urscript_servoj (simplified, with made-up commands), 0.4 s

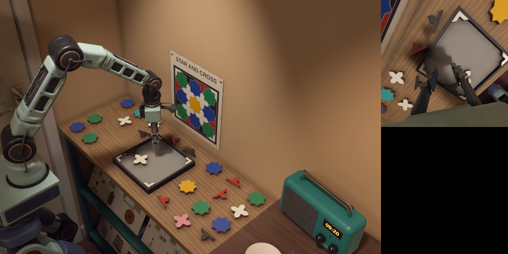R joints 18 30 7 101 -6 48 29, 521 -113 81, 2 -1 -100, -61 -79 0, 43. Torso joints 313. Base. Camera -299 -1237 1241, 52 58 -62, 75 -67 0
servoj([0.3207, 0.5278, 0.1298, 1.7567, -0.1001, 0.8416, 0.5140])
rq_move(176)
set_torso([0.313])
set_base([0.000, 0.000, 0.0000])

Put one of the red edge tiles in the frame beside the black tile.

servoj([0.2746, 0.7213, 0.1520, 1.4376, -0.1476, 0.9320, 0.4393])
rq_move(194)
